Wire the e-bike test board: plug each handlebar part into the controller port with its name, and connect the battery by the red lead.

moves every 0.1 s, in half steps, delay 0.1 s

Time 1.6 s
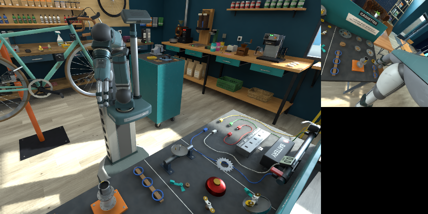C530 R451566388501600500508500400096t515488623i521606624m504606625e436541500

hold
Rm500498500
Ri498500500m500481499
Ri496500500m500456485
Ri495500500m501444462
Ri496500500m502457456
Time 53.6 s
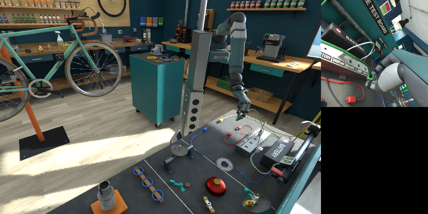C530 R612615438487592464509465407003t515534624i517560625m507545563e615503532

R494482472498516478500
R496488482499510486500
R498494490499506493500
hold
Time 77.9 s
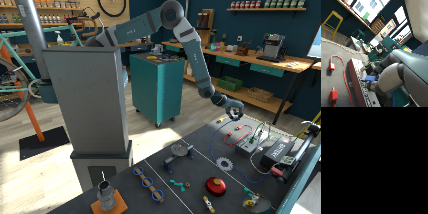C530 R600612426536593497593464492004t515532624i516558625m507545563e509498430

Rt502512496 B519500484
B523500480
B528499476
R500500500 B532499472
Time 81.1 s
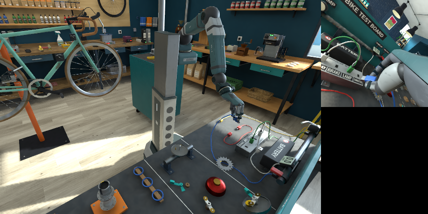C530 R600612426510593465525464410004t516532624i516558625m507545563e572498512

B564496448
B561496450
B558497454
B554497458
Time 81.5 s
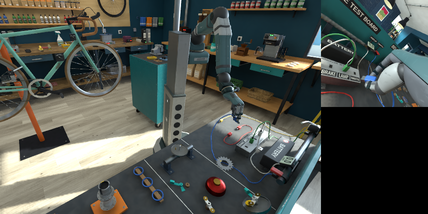C530 R600612425505593464513464408004t516532624i516558625m507545563e582498515

R500500500 B550498461
B547498464
B543498468
B539499470
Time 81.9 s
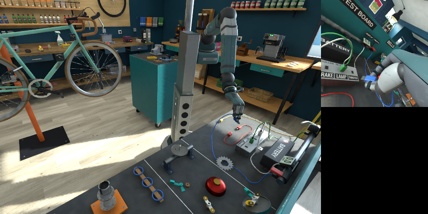C530 R600612425500593464500464407004t516532624i516558625m507545563e596498516

B534499476
R498500499 B530499479
B525499482
R502500501 B521500487
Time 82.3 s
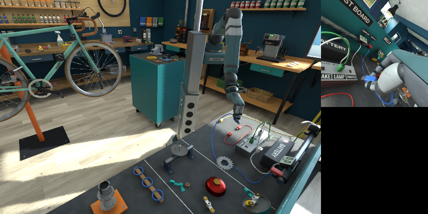C530 R600612425498593464493464407004t516532624i516558625m507545563e601498516

B516500490
B511500492
B506500494
hold
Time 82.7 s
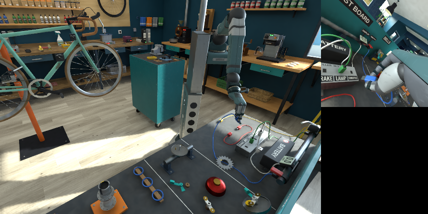C530 R602612425497593464491464407004t516532624i516558625m507545563e606498516

hold
R503500490502492508500 B500500500
R507500479506486519500
R509500471508480527500
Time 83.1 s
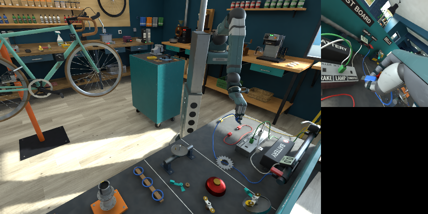C530 R603612423493594465498465406004t516532624i516558625m507545563e607498516

R510500469507478529500
R507500470507476529500
R508500468509476530500
R510498469509476530500
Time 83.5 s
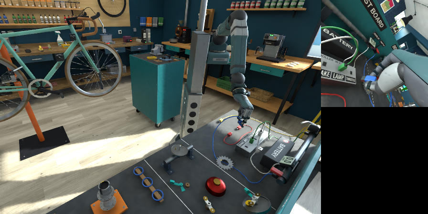C530 R603612418480593468517471406004t516532624i516558625m507545563e609500515

R510500469507476529500
R510500469507476529500
R511502467508476527500
R512508468506476528500
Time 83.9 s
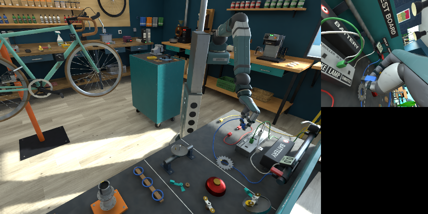C530 R605612410465589469541485410004t516532624i516558625m507545563e611506513

R514518469504474527500t500515496i502486495
R520532470504474527500t500513496i502487495
R525544470503476524500t500512497i502488496
R522552476500482518500t501514496i503486495
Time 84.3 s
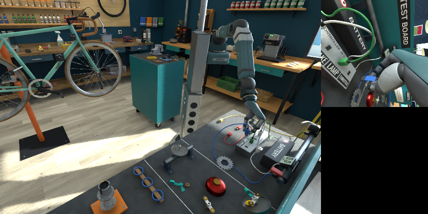C530 R608617404456583465556495417004t516532624i516558625m507545563e612512511

R515552485499488511500t501513497i502487496
R507542495499494506500t501512497i502488496
R503530499
R502516501
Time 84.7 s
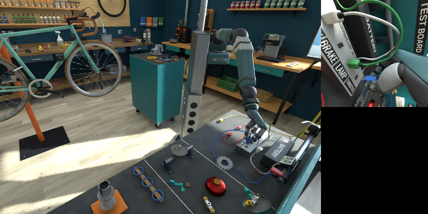C530 R610627401453579462563500422004t516532625i516558626m507545563e614525509

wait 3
R500500500
hold
R499504502
R498508504501502498500
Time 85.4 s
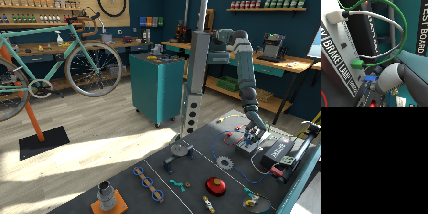C530 R610628402453579461563499422004t516532625i516558626m507545563e614526509

R498510504
R499506502
R500504500
R501504498
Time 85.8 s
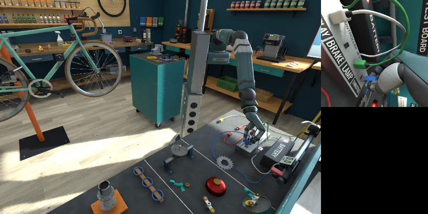C530 R610629402453580462562499422004t516532625i516558626m507545563e614527508

R502504496
R504504497
R505502496
R505502496t502514495i502485494
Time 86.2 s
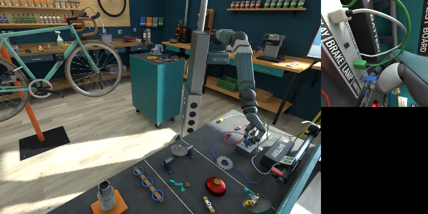C530 R610630401453580462562499422004t515532625i516558626m507545563e614528508

R504504497t503513496i502486495
R500506500t502512497i501488496
R498508504t503515496i503486495
R497512505t503518494i503484493
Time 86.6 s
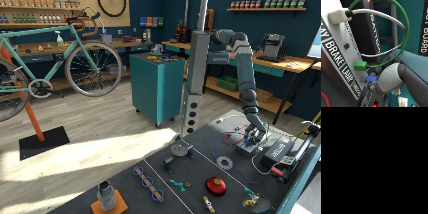C530 R610630401453580462562499422004t515532624i516558625m507545563e614529508

R497514505t503520493i503481492
R497516505t503522492i503478491
R498518504t504524491i504476489
R498522504t505525490i505475488
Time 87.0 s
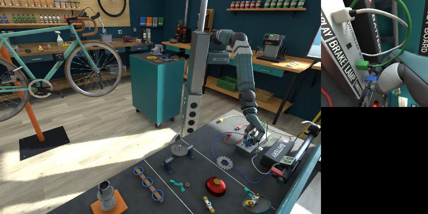C530 R610632402453580462562499422003t515534624i517559626m507545563e614530508

R497522505t504523491i502473487
R499522506i502474488
hold
R499502497500500500500t503525490i504474488
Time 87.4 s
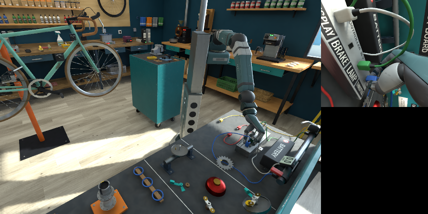C530 R610632402453579461562498422002t514534624i517559626m507545563e614530508

hold
hold
hold
hold
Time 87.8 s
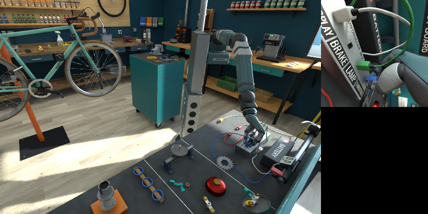C530 R610632401453579461562498422002t514534624i516558625m507545563e614530508

hold
R499502497498500499500
R500502496
R499500497498500499500t503518493i504481492m500500502
R498500499t502505498i501496498m500500504
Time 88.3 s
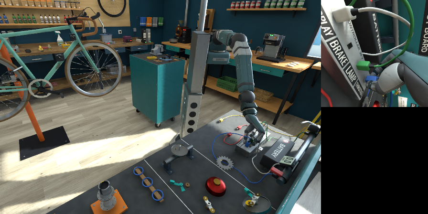C530 R610632401454579461562497421002t514534624i516558625m507545563e614530508

Rt501495500i499506500m500499509
R500498500t500494501i498508500m500500506
R500482500498496504500t500494501i498507500m500500504
R502466501499494506500m499500502
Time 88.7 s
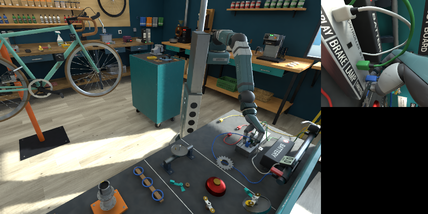C530 R610632401453579460562497421009t515529624i516564625m507544571e614529508

R502470501t500499500i499501500m499500502
R500488500501498503500
Ri500499500m500500502
hold
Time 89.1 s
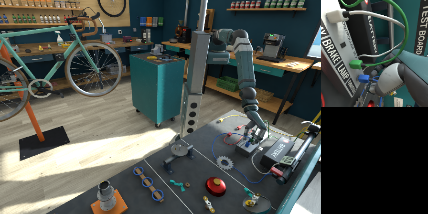C530 R610627401452577459564499423013t515528624i515567625m506544572e614525509

hold
R501496503
R501496503502500501500t500505500i500495500
R501496503
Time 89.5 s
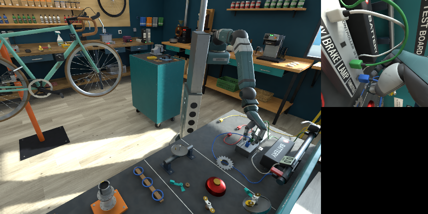C530 R610627401452577459564499423012t515527624i515566625m506544574e614525509

Rt500505500i500495500
Rt500505500i501494500
Rt500505500i501495500
Rt500505500i501494500
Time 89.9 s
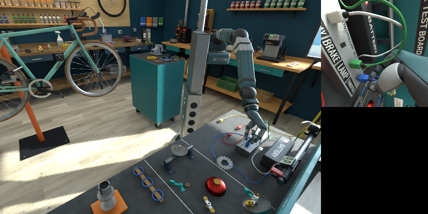C530 R610626402452578459564500423003t515534625i516559626m506544574e614524509

Rt500505500i501494500m500499501
Rt500505500i501494500
Rt500502499i500497499
Rt501513496i502486495m500500498
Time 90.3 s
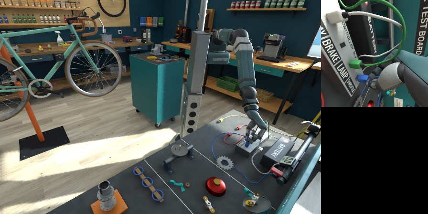C530 R610626402452578459564500423000t515537625i517556627m506543575e614524509

Rt502525490i504474489m500500497
Rt504533485i506470484m500500497
Rt504534485i506471484m500500497
Rt503529487i505473486m500500497
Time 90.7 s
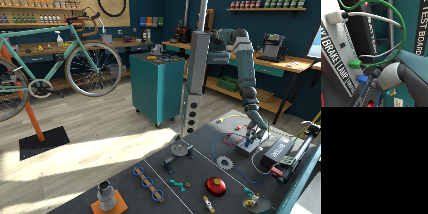C530 R610626402452578459564499423000t515540624i517550625m506543572e614524509

Rt504529486i506472485m500500497
Rt504529486m500500497
hold
Rm500500497
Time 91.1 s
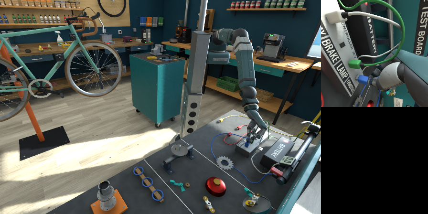C530 R610626402452578459564499423000t514542624i517551625m506543568e614524509

R499510502m500500497
R497516501m500500497
R498522504m500500497
R499526506m500501498
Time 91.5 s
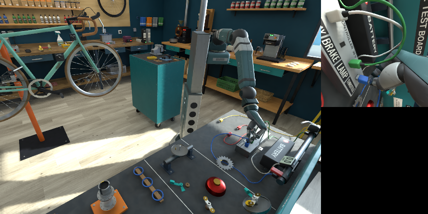C530 R610626401452577459564499423000t513542624i517551626m506544564e614525509

R500532509
R499538511m500501499
R499542511
R497544510
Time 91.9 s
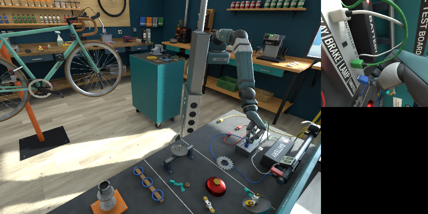C530 R611628403452577458565498424000t514543624i516552626m506545563e615526509

hold
hold
R490538502
hold
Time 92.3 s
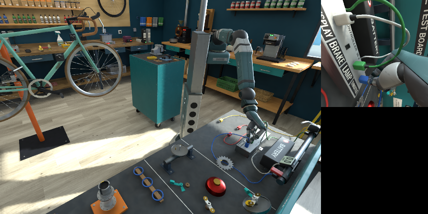C530 R611628403452576457564498424000t514543624i516552626m506545563e614526509

R491534500t504527487i506470485
R496522500t503517492i504480491m500500503
R497510501507500499500t502498498i501501498m500499506
R498502499t501484500i499516500m500499510
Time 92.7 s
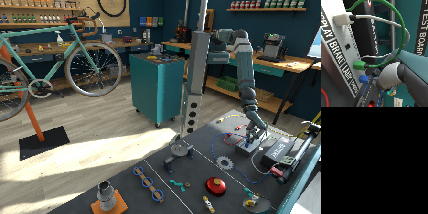C530 R611628403452577458564498423000t514543624i516553626m506545564e614525509

R499494502t501482501i499516499m500499509
R508476511498498499500t500480502i499517500m500498504
R519454519494498499500t500492501i499510500m500500502
R513424523496502495500t500498500i500502500
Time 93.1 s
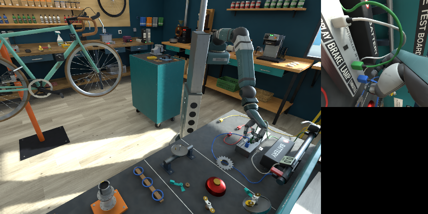C530 R612625404452577458565498424016t515524624i516569625m506543573e615522509

R498404521498506492500t500502500i500498500m500501501
R486398531499508493500
R483414550498506495500
R484456577497502501500
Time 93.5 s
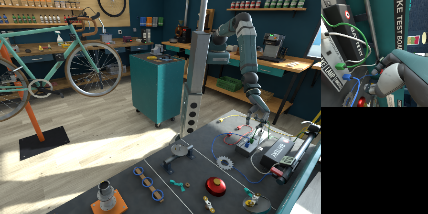C530 R611604412455578458561493421016t515525624i516569625m506543574e615499515

R486500599496496507500
R487526609496494512500
R487534609495492513500
R489538610495492513500
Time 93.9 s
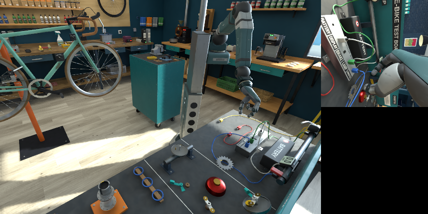C530 R609606433451574453565495424016t515525624i516569625m506543574e614489520

R489540610495494513500
R489542605496494512500
R489544601497496510500
R490548595498498508500
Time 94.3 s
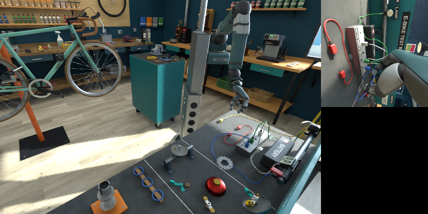C530 R608615454448568449568497427016t515525624i516569625m506543574e613490520

R490552590
R491554584498500504500
R491556577
R493556573501500503500
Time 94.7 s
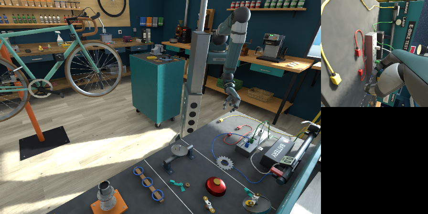C530 R606624470446566447569498427016t515525624i516569625m506543574e613497516

R493554569
R495542556
R495530538499500502500
R497514519
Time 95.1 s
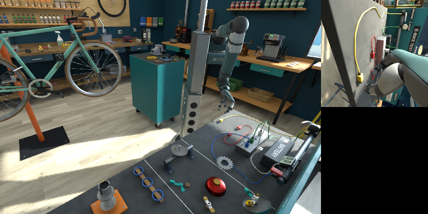C530 R605633483445566448569499427016t515525624i516569625m506543574e612508512

R499506506500500500500
hold
hold
R502510483
R504522468499498502500
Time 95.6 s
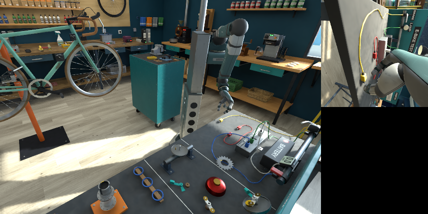C530 R605635484445565448569500427016t515525624i516569625m506543574e611511511

R502530458498496504500
R500530457
R495528463499500502500
R489524474
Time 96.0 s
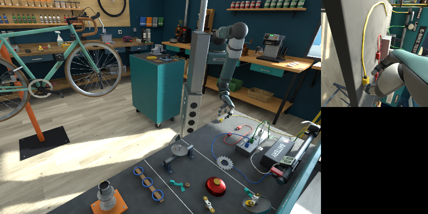C530 R605641476445564446570500428016t515525624i516569625m506543574e612516510

R487520482500502500500
R489514487500502500500
R492508494
hold
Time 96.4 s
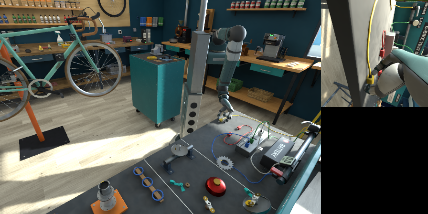C530 R602645472443563447568500427015t515525624i516569625m506543574e610520509

R500500500t500501500
Rt500506499i500495499m500500499
Rt501507499i501494499m500500497
hold
Rt500505499i500496499m500500497
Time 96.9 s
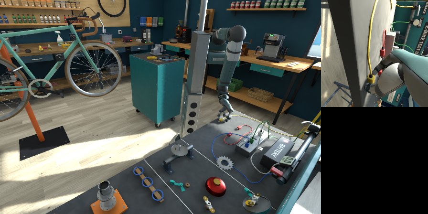C530 R602645472443563447568500427008t515530624i516565624m506543572e610520509

Ri500497499m500500497
Ri500497500m500500497
Rm500500497
R500488500499502497500t501505499i501495499m500500497
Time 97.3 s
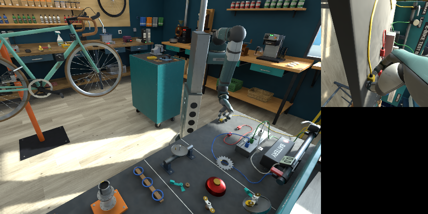C530 R602645472443563447568500427004t515533623i516562624m506543569e610520509

R498470499500506491500t501507498i501493498m500500497
R498448495500512484500i501494498m500500497
R498434490499516477500t500508498i500493498
R499434481499518472500m500501498
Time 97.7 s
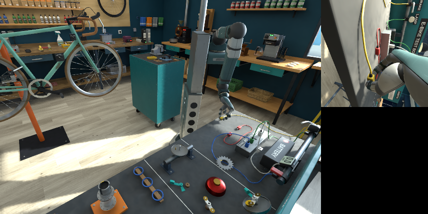C530 R602637471446568450564495423003t516534623i517561624m507543565e609510511

R497446467500520470500t501507498
R495460454500520470500t501507498i501492498
R496470448500520470500m500501499
R495472445497520471500
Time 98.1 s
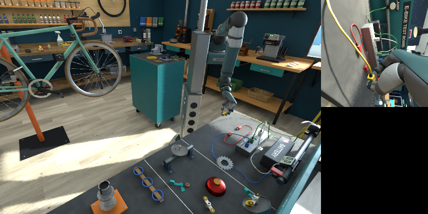C530 R602628464455578457550482415003t515535623i516561624m507544563e609500515

R495472445497520471500
R495474445498520470500
R496474444498520470500
R496474444498520470500
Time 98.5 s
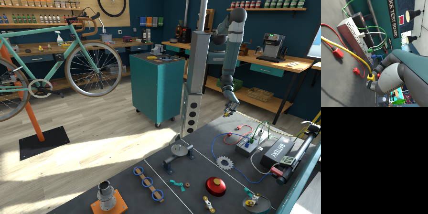C530 R601623453467586462533472410003t515534623i516561624m507545563e608497517

R497474446498520470500
R497474446497520471500
R495474445497520471500
R494474447497520471500
